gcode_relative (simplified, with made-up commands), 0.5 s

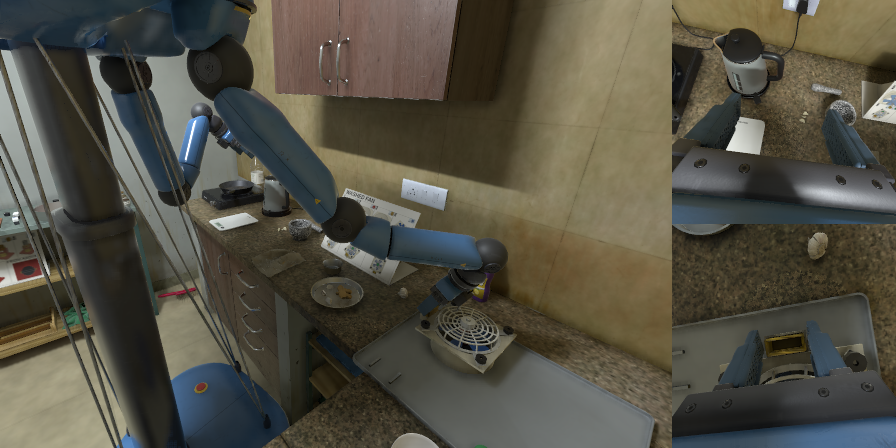R 408 -556 821, 9 49 -87, 98 -18 0, 51. L 513 338 1087, 70 -12 -71, -16 -99 0, 94. Base. Camera -283 -775 1326, 73 57 -39, 63 -78 3

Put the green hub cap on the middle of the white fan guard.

T1 G91 G1 X-2.2 Y-3.5 Z29.9 A-4.9 B-2.9 C-2.0 S51.3
